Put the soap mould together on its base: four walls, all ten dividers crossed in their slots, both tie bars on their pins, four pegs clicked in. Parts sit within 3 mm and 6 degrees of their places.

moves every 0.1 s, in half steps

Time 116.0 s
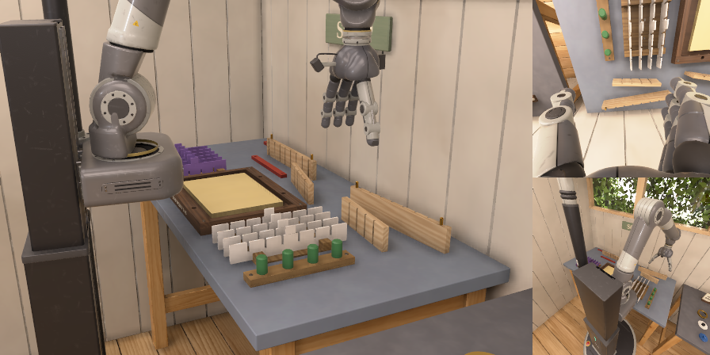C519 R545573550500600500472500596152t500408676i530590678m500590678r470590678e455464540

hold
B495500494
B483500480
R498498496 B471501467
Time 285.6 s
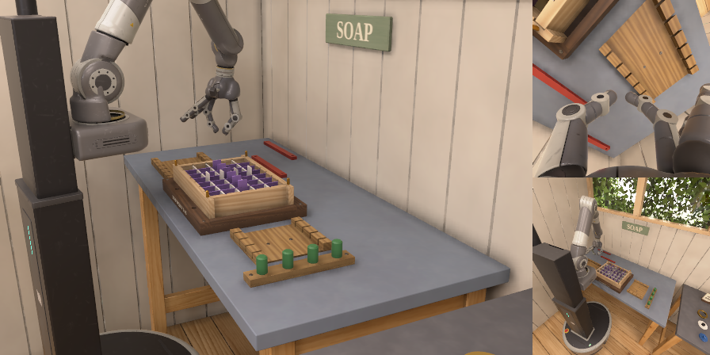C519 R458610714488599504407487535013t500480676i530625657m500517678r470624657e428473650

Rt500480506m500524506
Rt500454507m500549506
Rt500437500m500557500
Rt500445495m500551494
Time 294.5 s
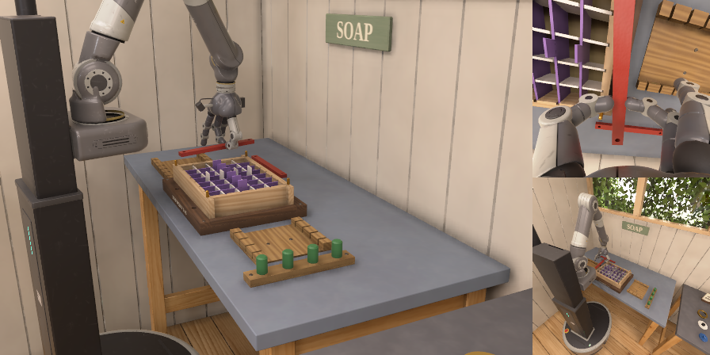C519 R464618678496600502450496587016t500477657i530595676m500516659r470595676e424468639

R483502453499522502500
R490502473499512502500
R495500488
hold
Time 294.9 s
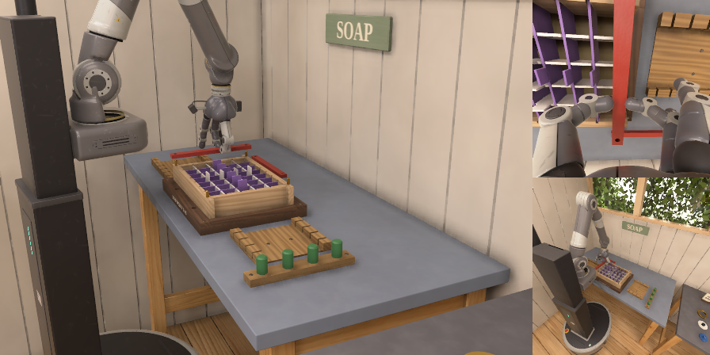C519 R461619670495600502461496592016t500477657i530595676m500516659r470595676e422467636

hold
hold
R499504502498500499500
R498508503497500498500
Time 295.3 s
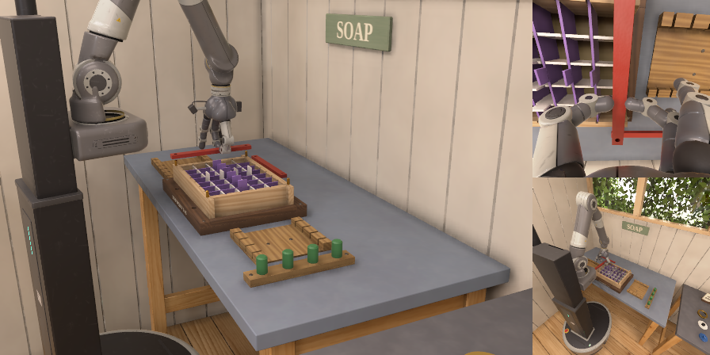C519 R461619671495600501460497592016t500477657i530595676m500516659r470595676e422467637

R499508502
R502508501
R500508500
R500508500
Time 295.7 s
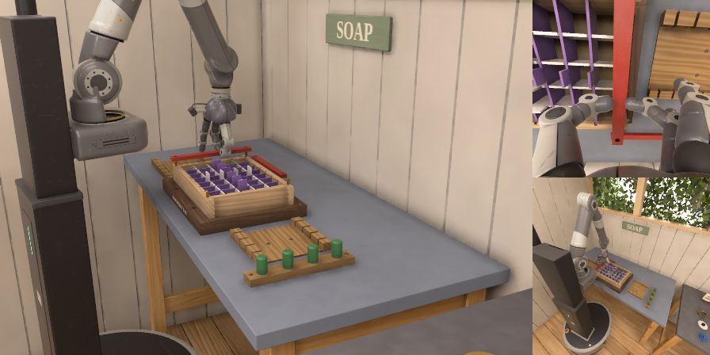C519 R461621671496600501460498592016t500477657i530595676m500516659r470595676e423468638

R498508499
R500508500
R500508500
R500508500
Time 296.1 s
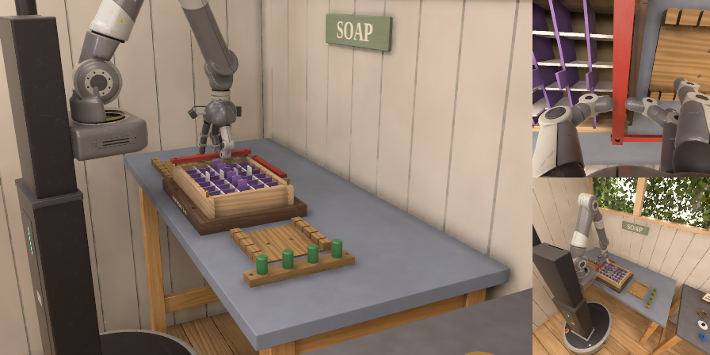C519 R461623671496600501460498592016t500477657i530595676m500516659r470595676e425469639

R501508498
R501508498
R500508500
R499508502
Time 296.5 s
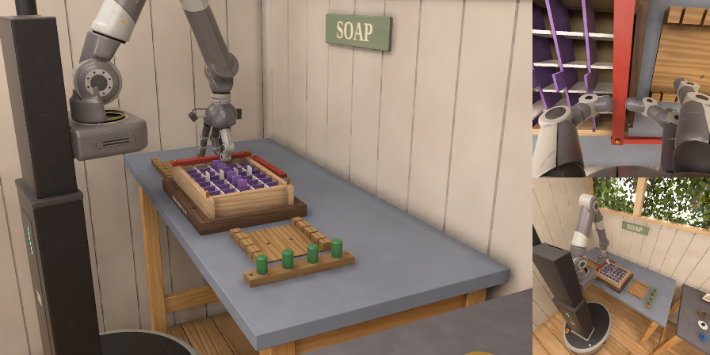C519 R461625671495600501460498592016t500477657i530595676m500516659r470595676e427470640

R500504500
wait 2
Rt500508497m500488494r500499500
R500498500t500503499m500495498
Rt500499500m500500501r500501500
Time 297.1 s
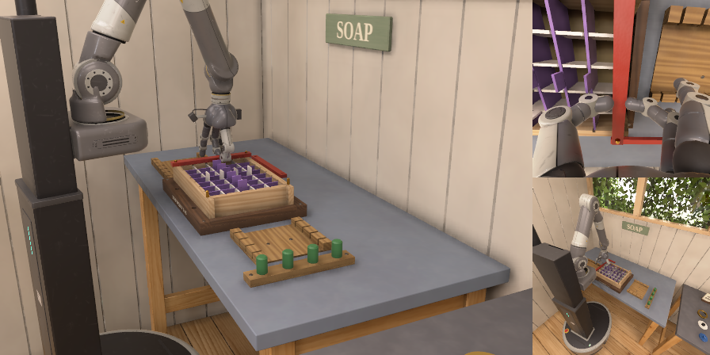C519 R461625671496600501460498592017t500476657i530595676m500517660r470594676e427470640

R500496500t500498500m500502500r500501500
R500486500t500497499m500503499
R501474503500502500500t500496500m500503499
R507468511500510500500t500494500i500512493m500508500r500512494
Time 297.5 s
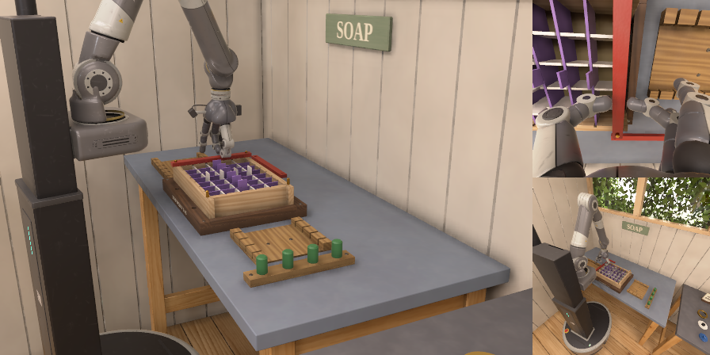C519 R461622671496600501461498592022t500473657i530595676m500519659r470596676e424468639

R516468524500520500500t500497501i500517491r500518489
R528480540500534500500i500520487m500506501r500519489
R537494555501548498500i500516489r500516489
R544500568501558498500i500512490r500512491
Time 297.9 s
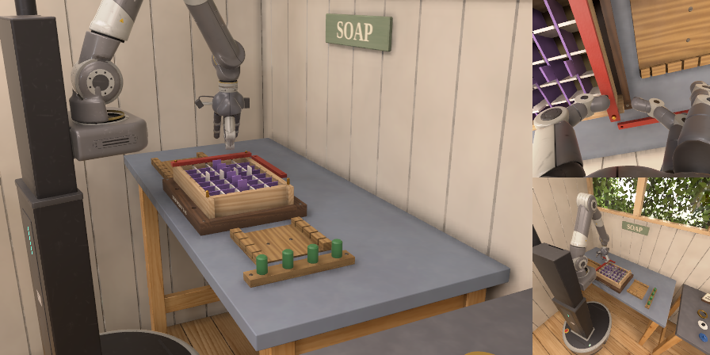C519 R468617681497600502492498600033t500470658i530617663m500526660r470619662e424469642

R550500573501564498500i500509493r500507494
R551502574501566498500
R550508576501568498500i500503498r500503497
R550520576499568497500
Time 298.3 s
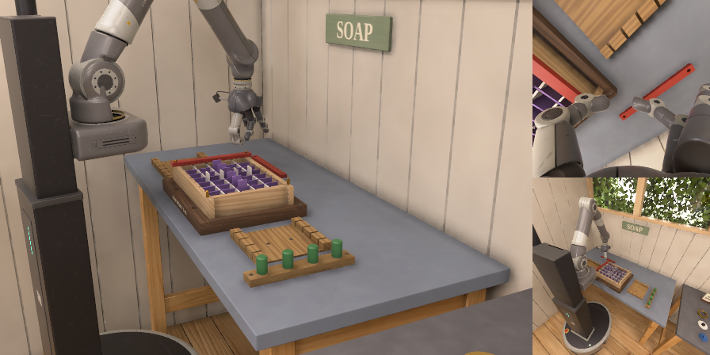C519 R480619698499600503543498590033t500470658i530625657m500527660r470623659e429474653

R552536577500566496500
R550554576502564497500r500504497
R550566573502564497500i500501499
R544566563500556496500r500503497
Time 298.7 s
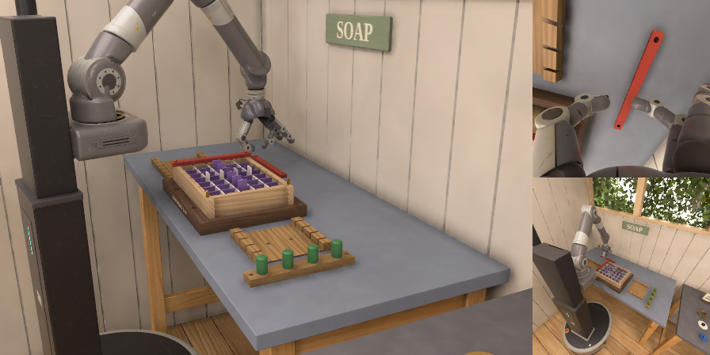C519 R490629713501600502578497563033t500470658i530624658m500527660r470624658e435488671

R534558553500544496500
R524540535502530497500
R516524521501518498500
R507510509501508498500i500502498
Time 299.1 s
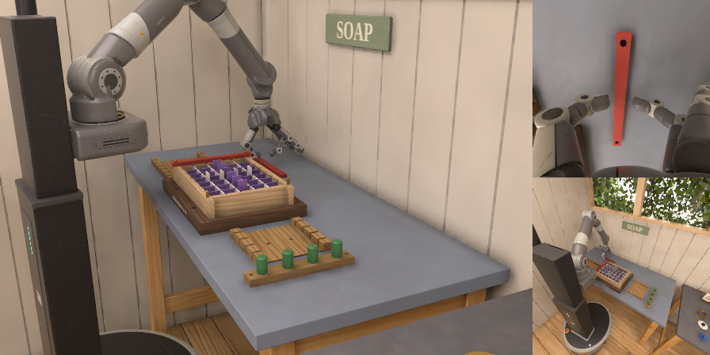C519 R495639722503600501591497541033t500470658i530623658m500527660r470625657e438498681

R502504501
hold
hold
hold
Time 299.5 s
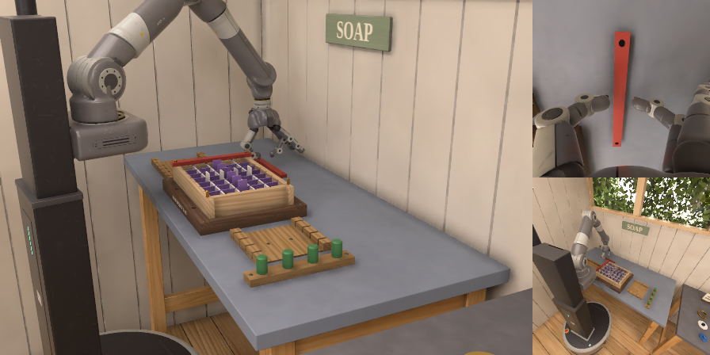C519 R496639722504600501591496540033t500470658i530623659m500527660r470625657e438499681

R500512500
R501526498503500499500
R501534498
R498532499
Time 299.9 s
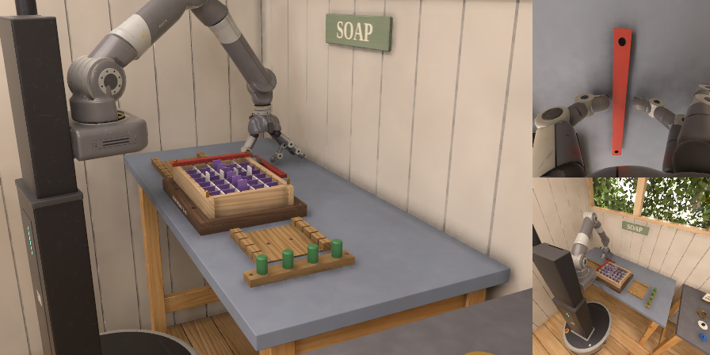C519 R496645722504600502591496540033t500470658i530623659m500527660r470625657e440501682

R497518501
R499504502500500500500
hold
R500502500
Rt500504501i500502498m500496500
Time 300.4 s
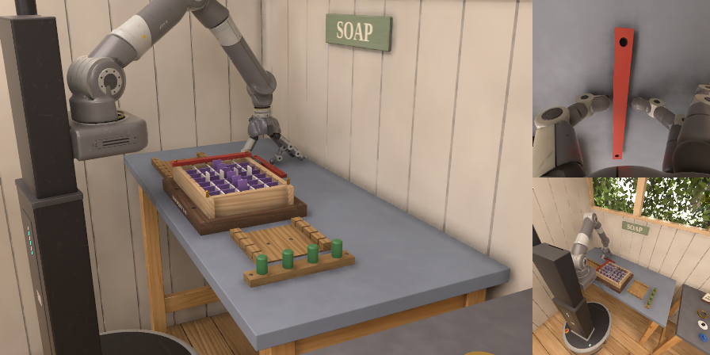C519 R495646722503600502592496540033t500471657i530623659m500527660r470625657e440503682

Rt500505501m500495500
Rm500495500
Rt500504500m500495500
Rm500495500
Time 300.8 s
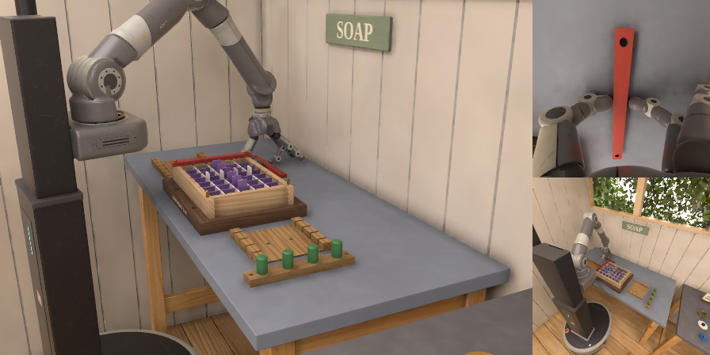C519 R495646722503600502592496540023t500475658i530622660m500521660r470625657e440503682

Rt500503500m500495500
Rt500503500m500495500
Rt500500499i500502498m500497498r500499501
Rt500504498i500499501m500491495r500494505
Rt500507496i500495504m500486492r500493506
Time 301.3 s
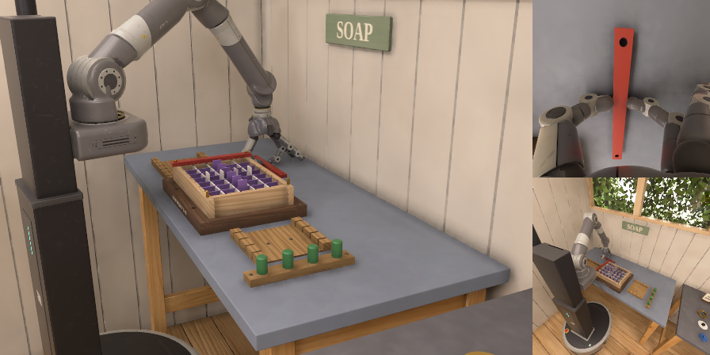C519 R496646722504600502592496540019t500476658i530621660m500518660r470624657e440503682

R500500500t500508496i500492506r500492506
R500488500t500510496i500491507m500486493r500492506
R501470498i500492506m500486493r500492506
R501440491500504500500i500492505r500492505
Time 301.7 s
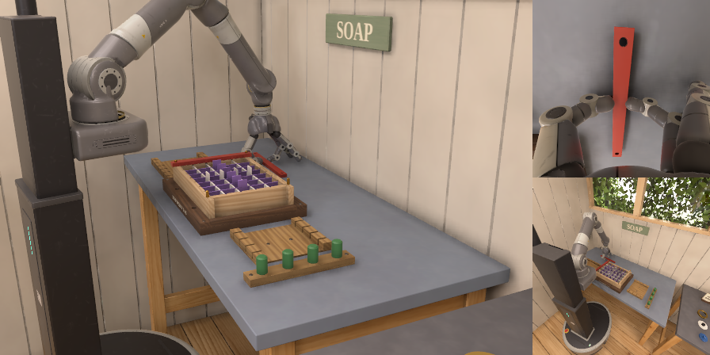C519 R496645722504600502592496540016t500477657i530613666m500517659r470615665e439501681

R499414478500508500500i500496503m500485493r500492505
R498398452500518500500i500497502r500492505
R499394427497528501500i500496502r500492505e451426453
R498410401497536501500i500499500r500492505e453432449
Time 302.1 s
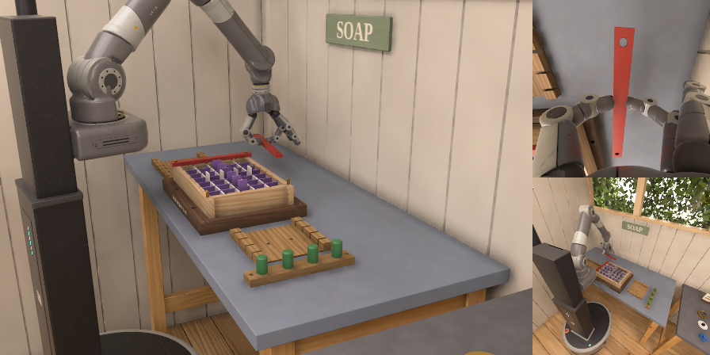C519 R495625714504600502595495530016t500478657i530607671m500517660r470605671e431486672

R496436384499542502500i500499500r500492504e463442445
R495464374499546502500i500496502e475458448
R497486371496548502500
R497496371496548502500i500494503r500497501
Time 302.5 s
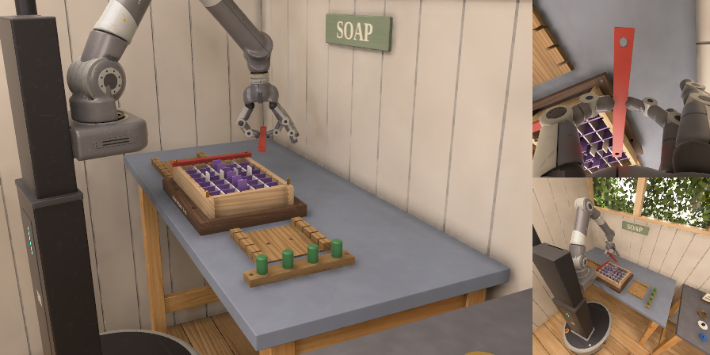C519 R494613685504600500600496494016t500478657i530602673m500517660r470596676e424475661

R498500373497546501500
R496500372497546501500i500496502
R495500374497546501500
R495500374497546501500i500497501m500485492
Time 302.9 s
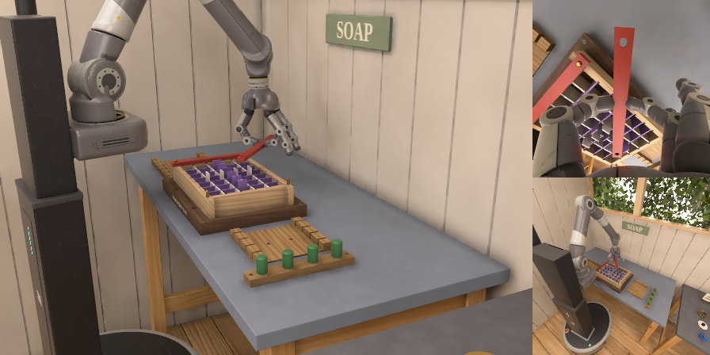C519 R494613660504600498593496463016t500478657i530598675m500517660r470594676e424472652

R496500372499546502500
R496504372499546502500
R498508373497546501500i500499500
R497514375497546501500
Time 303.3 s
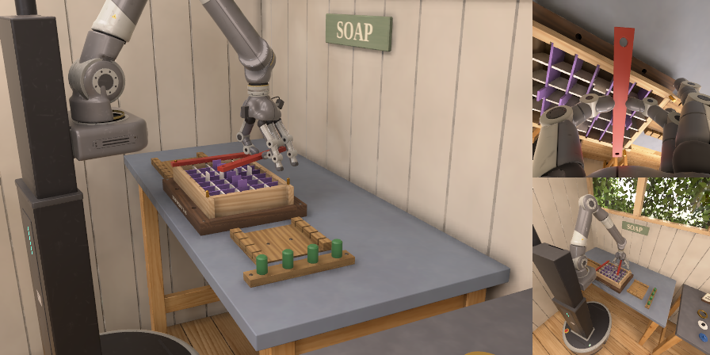C519 R493613632502600497574496433016t500478657i530596676m500517660r470594676e427471645

R498516378497546501500
R497518391499540502500
R497516410499532502500
R499512439497522501500
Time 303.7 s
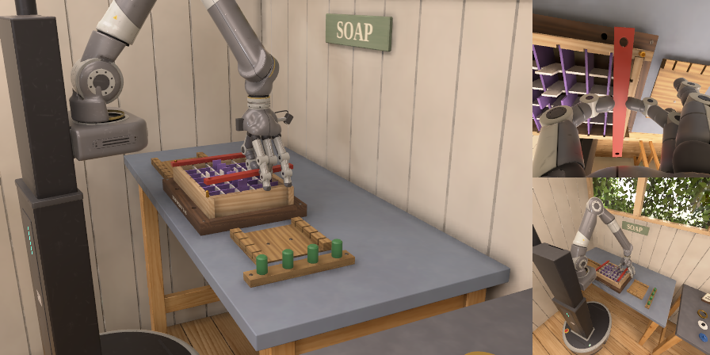C519 R492617604499600496546497411016t500478657i530595676m500517660r470594676e436474639

R500508465498514499500
R500502484
hold
hold
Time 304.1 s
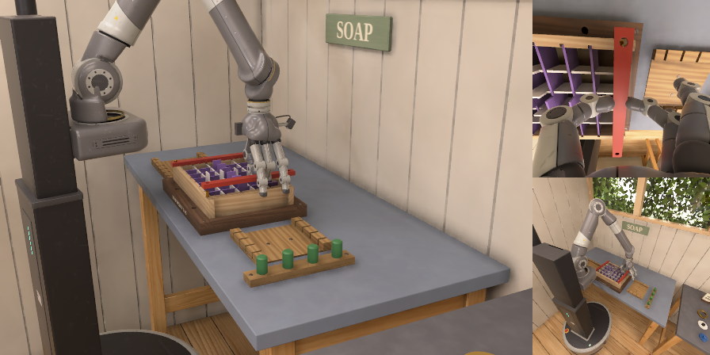C519 R492618599499600496540496408016t500478657i530595676m500517660r470594676e438475638

R499500502
hold
R497504501
R497508501497500501500
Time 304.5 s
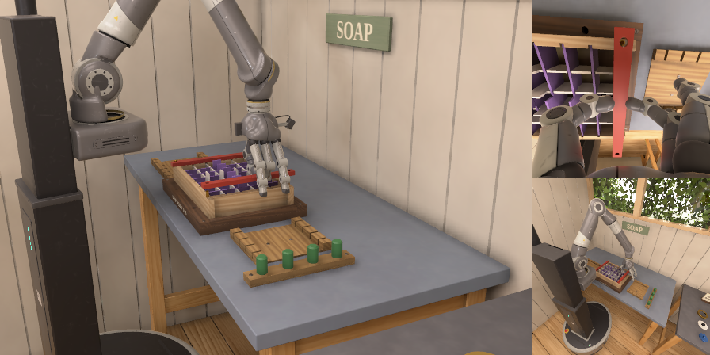C519 R492619599499600495540496408016t500478657i530595676m500517660r470594676e438475638

R497510501
R499510502
R500510500
R500508500
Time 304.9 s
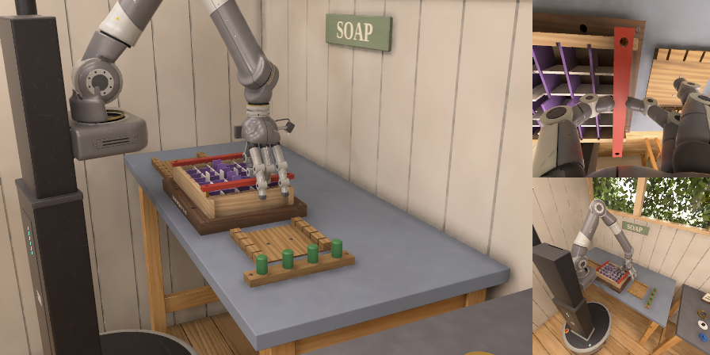C519 R492621600499600494540495408016t500478657i530595676m500517660r470594676e439476639

R500508500
R500508500
R500508500
R500508500
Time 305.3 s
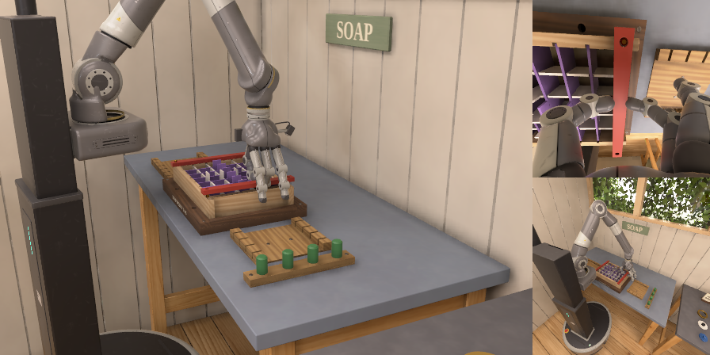C519 R492623599499600494540495408016t500478657i530595676m500517660r470594676e441477638

R498508499
R498508499
R500508500
R500506500
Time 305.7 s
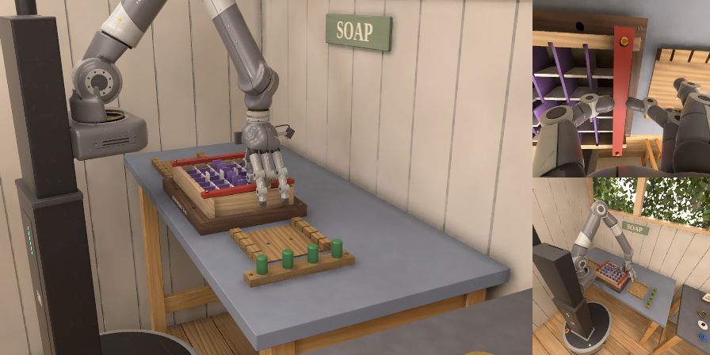C519 R492625599499600494540495408016t500478657i530595676m500517660r470594676e442478638

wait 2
Rt500506497m500488494
Rt500502499m500496498
R500498500t500499500m500501500
R499496502t500498500m500502500
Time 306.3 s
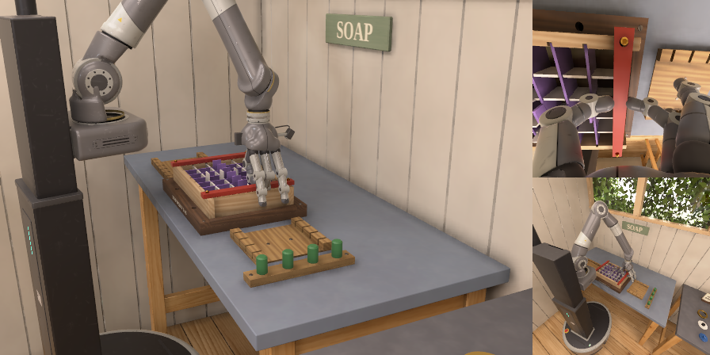C519 R492625599499600494540495408018t500477657i530595676m500518660r470594676e442478638

R500484500t500497500m500503500
R502470497t500496500m500503499
R512452484498500503500t500494500i500514493m500508500r500514493
R523442469495500504500t500496500i500517491r500520489
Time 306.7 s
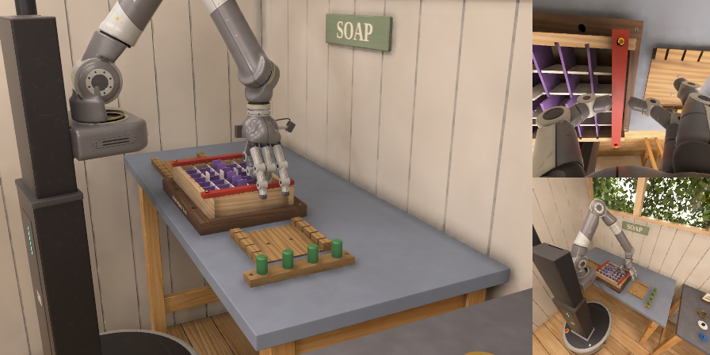C519 R493619598498600494540495409026t500473657i530597675m500522660r470597675e439476638

R539452446490498508500i500520488r500522486
R549472429488498512500t500499501i500517488r500516489
R554490425488498512500t500500501i500513490r500512491
R547498432489498510500
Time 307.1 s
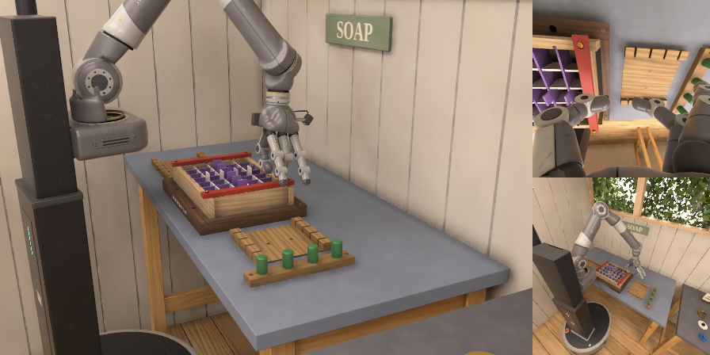C519 R501611586493599487541491409033t500470657i530618662m500527660r470619662e446481638

R531500451490498508500i500504496r500503497
R520500470r500501499
R510500487497500501500r500501499
R502500497
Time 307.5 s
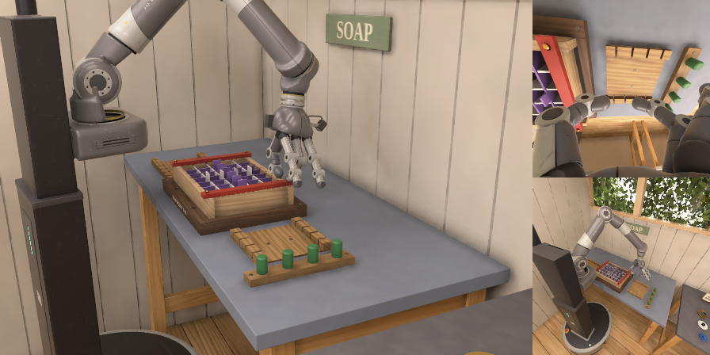C519 R507611576487598482543489410033t500471658i530624657m500527660r470624657e452486637

Ri500501500
hold
hold
Rt500493508m500507507
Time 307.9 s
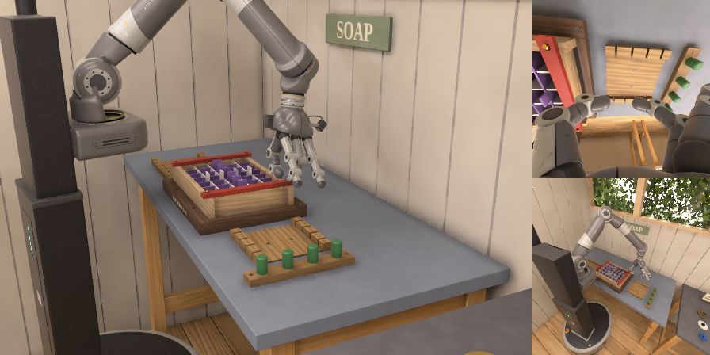C519 R507611576488598482543489410033t500471658i530625656m500527660r470625657e452486637

Rt500474518m500527517
Rt500451519m500549518
Rt500449511m500553509
Rm500536501
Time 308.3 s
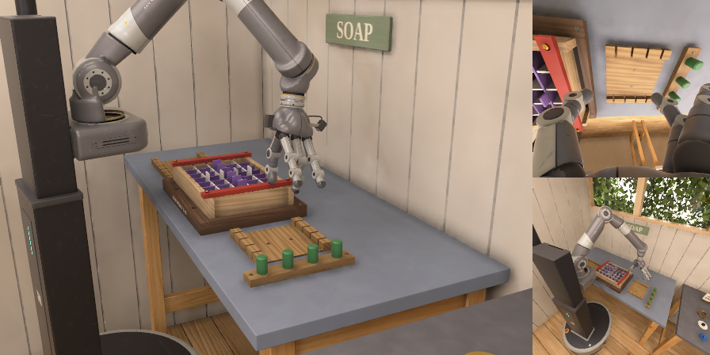C519 R507611576488598482543489410121t500429679i530625657m500573680r470625657e452486637

Rt500482498m500517498
Rt500489497
Rt500494498
Rt500502499m500496500
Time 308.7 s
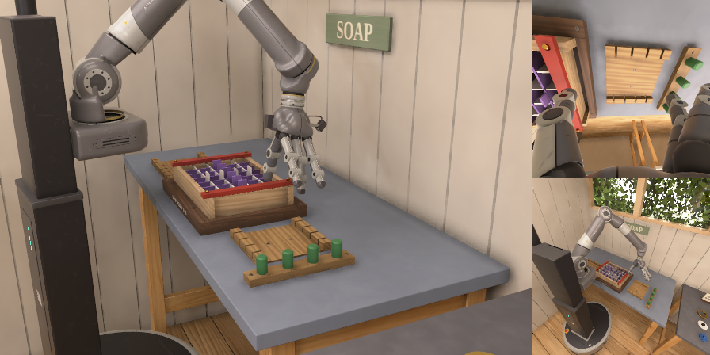C519 R507611576488598482543489410152t500409676i530625657m500590678r470625657e452486637

R502500497t500511500m500488500
R504500493497500501500t500511500m500488500
R509500489t500510499m500489499
R511500486498502503500t500507499m500489499
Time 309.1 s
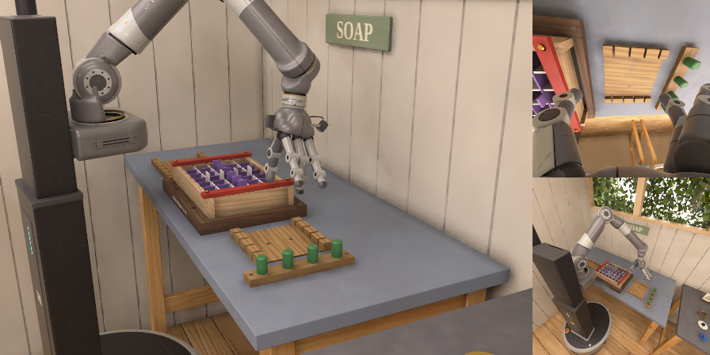C519 R508611575487597481543488410133t500421676i530625657m500577678r470625657e453487637

R516500477495502504500t500507500m500489500
R519500472495502504500t500506500m500488500
R523500465495502504500t500507500m500487500
R526500460494502506500t500507499m500488500
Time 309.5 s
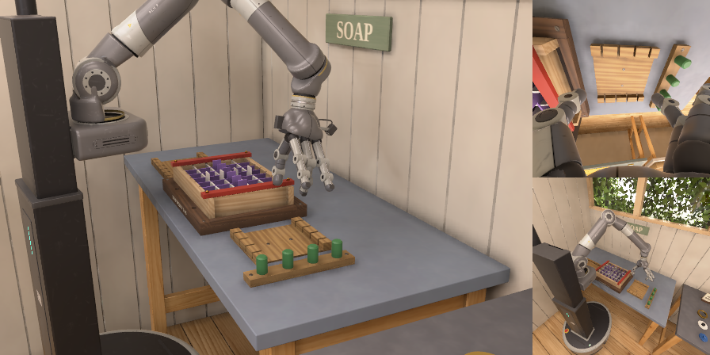C519 R512611569484596478542486410110t500428676i530625657m500562678r470625657e458492636

R531500456491502507500t500508499m500488500
R536500451491502507500t500508499m500488500
R537500450491504507500t500509500m500488500
R534502446491504507500t500509500m500488500
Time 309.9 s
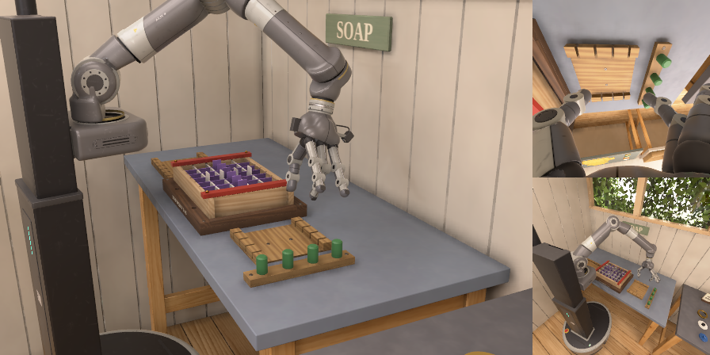C519 R520611558477594473540484410087t500437676i530625657m500548678r470625657e466502631

R535502449491502507500t500510500m500488500
R535504449491502507500t500510500m500488500
R535508449491502507500t500510500m500488500
R534516450493502508500t500512500m500490500
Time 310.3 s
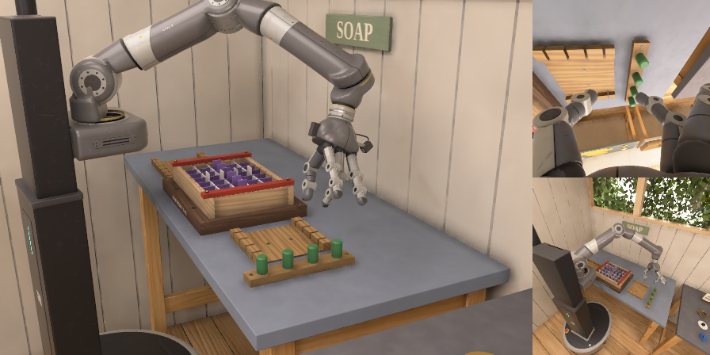C519 R527612546471590468539480410062t500448676i530625657m500533678r470625657e474514624

R531524456493502508500t500512500m500495500
R528530461492502505500t500512500m500497500
R522534467494502503500t500512500
R519536472495502504500t500512500
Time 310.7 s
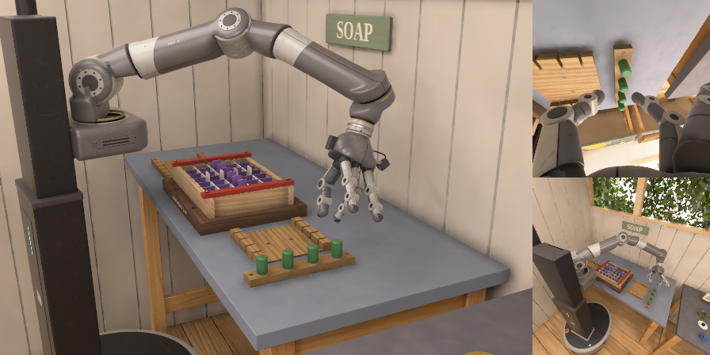C519 R533617538466587465539478410045t500459676i530625657m500528678r470625657e479529615

R515532479t500501500m500497500
R512526484497500501500t500504499i500498502m500490497r500496503
R506516490497500501500t500502500i500499500m500499500r500500499
R503510495t500507499i500498501m500493498r500498502
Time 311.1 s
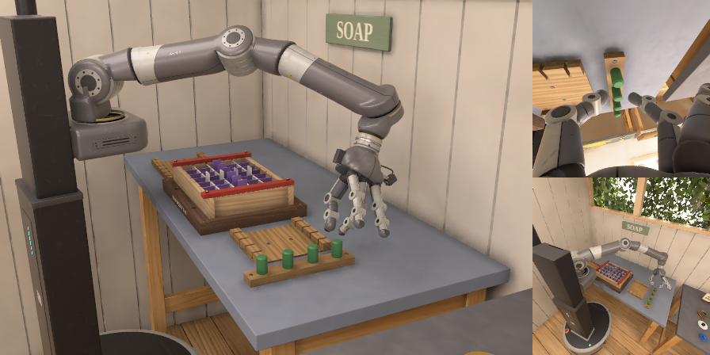C519 R536624533464585463538477410032t500467675i530623658m500522677r470622659e481538610

Rt500502500i500501499m500505501r500503498
Rt500502500m500499500r500501500
Rt500501501m500506502r500501499
R500500500i500505496m500504501
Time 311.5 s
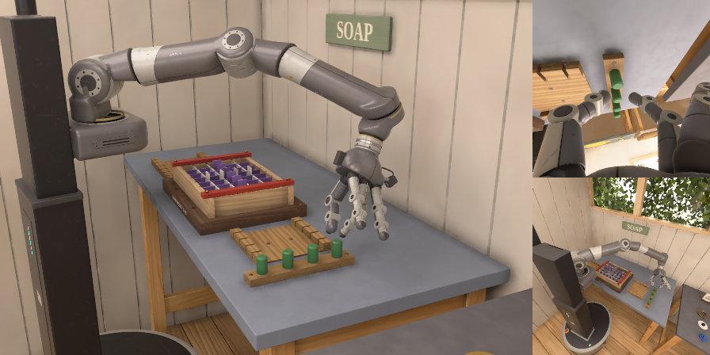C519 R536625533464585463538477411030t500470675i530622660m500523677r470624658e481539610

hold
Ri500502498
R497504501
R497518501
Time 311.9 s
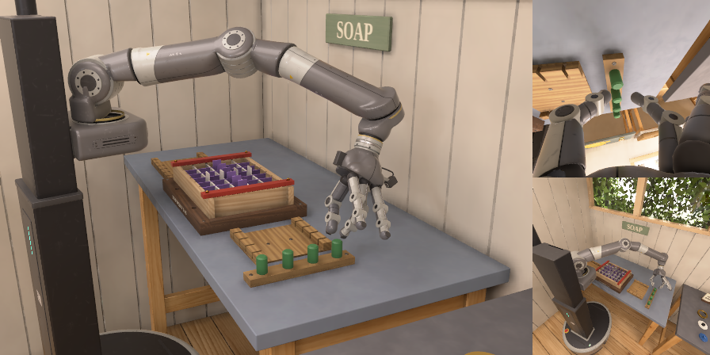C519 R536625533464585462538477411033t500470676i530624657m500527678r470625657e481539610

R498530499
R500536500
R500534500
R500520500
